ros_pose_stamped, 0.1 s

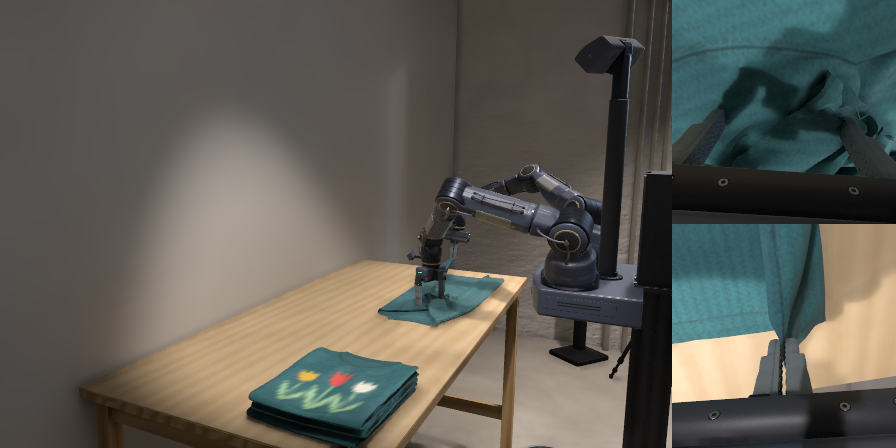R 588 -446 85, 10 0 -100, 100 -1 10, 3. L 530 8 24, 0 0 -100, -37 -93 0, 108. Base. Camera -111 1884 604, 47 -87 -16, -88 -48 0
right_pose: {position: {x: 0.5881, y: -0.4462, z: 0.0854}, orientation: {x: 0.708, y: 0.704, z: 0.034, w: 0.034}}
right_gripper: {position: 0.0032}
left_pose: {position: {x: 0.5304, y: 0.0077, z: 0.0237}, orientation: {x: -0.982, y: 0.190, z: 0.002, w: 0.000}}
left_gripper: {position: 0.1075}
base: {forward: 0.0000, left: 0.0000, turn_left: 0.000}

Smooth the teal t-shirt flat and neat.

right_pose: {position: {x: 0.5744, y: -0.4471, z: 0.0662}, orientation: {x: 0.709, y: 0.705, z: 0.018, w: 0.016}}
right_gripper: {position: 0.0016}
left_pose: {position: {x: 0.5304, y: 0.0076, z: 0.0236}, orientation: {x: -0.982, y: 0.190, z: 0.002, w: 0.001}}
base: {forward: 0.0000, left: -0.0001, turn_left: 0.000}
